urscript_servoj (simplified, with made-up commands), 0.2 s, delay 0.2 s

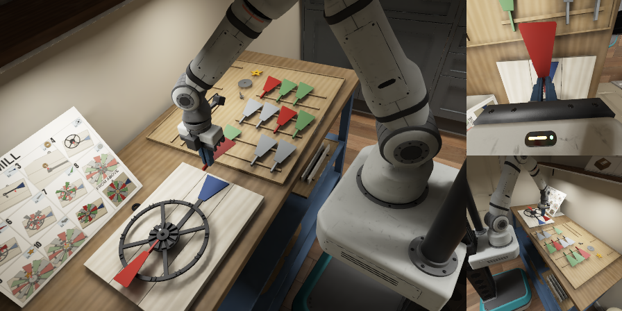R joints -27 23 114 0 43 -69, 480 213 116, 0 0 -100, -99 -11 0, 5. Torso joints 512. Base. Camera -30 615 744, 51 -50 -70, -78 -61 -13
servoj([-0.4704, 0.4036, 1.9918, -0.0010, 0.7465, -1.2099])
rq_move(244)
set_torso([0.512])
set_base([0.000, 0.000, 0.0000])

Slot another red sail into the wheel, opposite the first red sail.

servoj([-0.6461, 0.4865, 1.8520, 0.0118, 0.8020, -1.0221])
rq_move(255)
